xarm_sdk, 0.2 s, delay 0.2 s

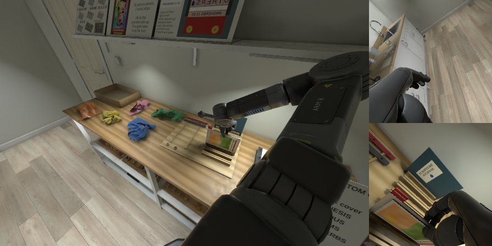R 260 -555 149, -16 -6 -98, 30 -95 1, 0, tips 15 39 124, 24 54 125, 6 54 126, -10 40 63, -21 39 56. L 275 381 344, 0 0 -100, -87 -50 0, 96, tips 15 12 123, 21 -106 124, 4 -106 125, -13 -107 122, -28 -104 102. Base. Head -43 39. Camera 52 -59 622, 57 -53 -62, -68 -73 0
right.set_servo_cartesian([259.6, -554.8, 148.8, 179.3, 10.2, 17.4])
right.set_gripper_position(2)
right.move_thumb(15.2, 39.2, 124.3)
right.move_index(23.7, 54.5, 125.0)
right.move_middle(6.2, 54.4, 125.7)
right.move_ring(-9.7, 39.8, 62.7)
right.move_little(-20.7, 39.3, 56.4)
left.set_servo_cartesian([275.1, 380.9, 343.8, -179.8, 0.0, -59.9])
left.set_gripper_position(850)
left.move_thumb(15.1, 12.0, 123.1)
left.move_index(21.1, -105.7, 124.2)
left.move_middle(4.0, -106.2, 125.3)
left.move_ring(-12.5, -106.9, 121.5)
left.move_little(-28.1, -104.4, 102.2)
base.move(0.0, 0.0, 0.0)
head.move(-43.2, 38.5)

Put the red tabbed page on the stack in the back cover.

right.set_servo_cartesian([260.0, -555.3, 155.2, 179.3, 10.1, 17.3])
right.set_gripper_position(0)
right.move_thumb(17.3, 59.5, 115.7)
right.move_index(21.8, 45.9, 121.6)
right.move_middle(5.4, 43.7, 120.6)
right.move_ring(-9.5, 39.7, 57.8)
right.move_little(-20.6, 39.3, 52.9)
left.set_servo_cartesian([275.1, 380.8, 343.9, -179.9, 0.0, -59.9])
base.move(0.1, 0.0, 0.0)
head.move(-43.0, 38.5)
